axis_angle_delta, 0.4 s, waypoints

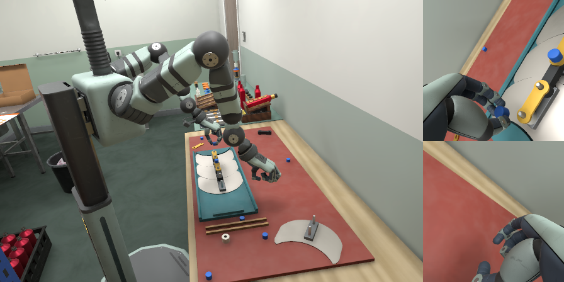R 371 -457 893, 2 3 -100, 59 -81 -2, 19, tips 14 17 90, 14 61 92, 5 37 62, -8 34 55. L 424 -93 902, 0 0 -100, -72 69 0, 9, tips 12 -28 104, 20 -51 105, 5 -50 104, -8 -36 47. Base. Camera -192 -1013 1434, 49 76 -43, 80 -58 -10

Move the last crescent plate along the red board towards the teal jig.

right position: -0.7 -7.9 0.3; rotation: -0.27 0.16 -0.95 5.8; thumb: 0.0 0.0 0.0; index: 0.1 0.0 0.0; middle: 0.0 0.0 0.0; ring: 0.0 0.0 0.0
left position: -1.1 -0.7 0.2; rotation: 0.04 0.04 -1.00 1.5; gripper: 0.0; thumb: 0.1 -1.0 -0.3; index: -0.1 0.6 -0.2; middle: 0.0 0.4 -0.2; ring: 0.0 0.0 0.0
base: 0.0 0.0 0.0
